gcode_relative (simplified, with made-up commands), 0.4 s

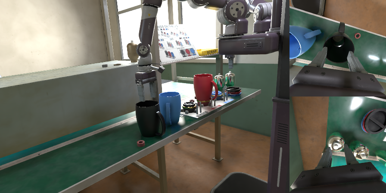R 437 -532 933, -1 1 -100, -35 94 1, 40. L 315 492 943, 0 0 -100, -9 100 0, 66. Base. Camera -418 1100 1197, 75 -61 -25, -64 -76 -9

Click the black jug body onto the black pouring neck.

T1 G91 G1 X0.0 Y0.7 Z0.4
T2 G91 G1 X0.7 Y1.4 Z-5.7 A-0.1 B0.0 C0.0 S66.1
M100 (base) 0.2 1.0 0.0
